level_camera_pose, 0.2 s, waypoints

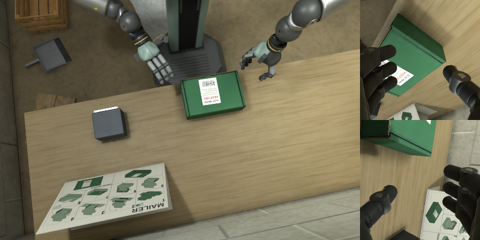R -63 1005 377, 50 51 -70, 30 -86 -42, 59, tips 0 -39 145, 23 38 147, 0 38 147, -23 37 147. L 287 957 385, -18 97 -18, 70 0 -71, 59, tips 0 39 145, 23 -38 147, 0 -37 147, -23 -37 146. Base. Camera 2009, 0 98 20, 100 0 0
R484751344550551430530414458059t500500500i500500500m500500500r500500500 L572739346482597482570500429059t500500500i500500500m500500500r500500500 B500500500

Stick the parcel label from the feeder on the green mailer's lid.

done
